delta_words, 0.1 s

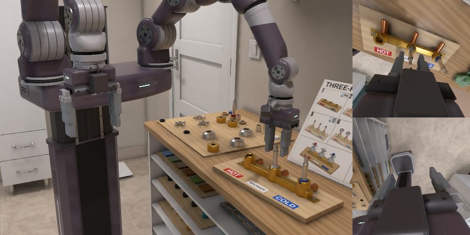R -177 232 720, 0 100 0, -76 0 -65, 94. L 280 376 936, -1 100 0, 66 1 -75, 38. Base. Camera 491, 0 29 96, 100 1 0

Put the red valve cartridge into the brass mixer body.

R left 1 tipaway 0 L up 44 away 10 tipaway 0
